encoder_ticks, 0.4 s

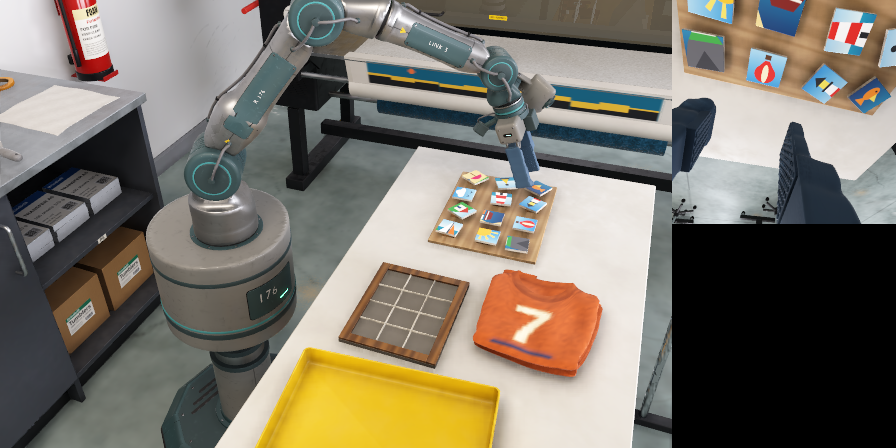R joints -39 31 85 -4 42 27, 579 427 155, 33 20 -92, -27 96 11, 55. Torso joints 108. Base. Camera 1067 -803 915, -53 62 -58, 78 63 -4
1606,2398,3014,2001,2521,2352,55,108,0,0,2048

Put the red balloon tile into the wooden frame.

1606,2398,3010,2001,2525,2352,55,66,0,0,2048
